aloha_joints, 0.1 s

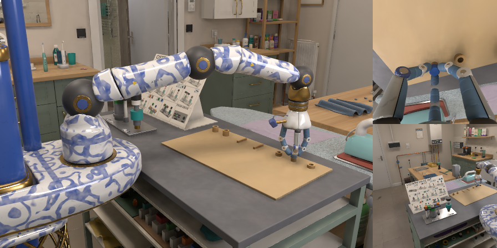R joints 22 68 -1 38 2 73 -69, 661 -251 39, 2 0 -100, 70 72 1, 17, tips 0 -17 146, 13 8 147, -15 9 147. Torso joints 584. Base. Camera -250 -947 503, 54 78 -32, 82 -57 0
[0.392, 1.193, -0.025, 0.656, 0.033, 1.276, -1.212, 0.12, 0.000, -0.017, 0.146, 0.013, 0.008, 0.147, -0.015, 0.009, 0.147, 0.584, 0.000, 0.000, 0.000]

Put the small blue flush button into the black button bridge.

[0.372, 1.101, -0.024, 0.766, 0.032, 1.258, -1.194, 0.01, 0.000, -0.010, 0.143, 0.003, 0.002, 0.141, -0.004, 0.003, 0.141, 0.584, 0.000, 0.000, 0.000]
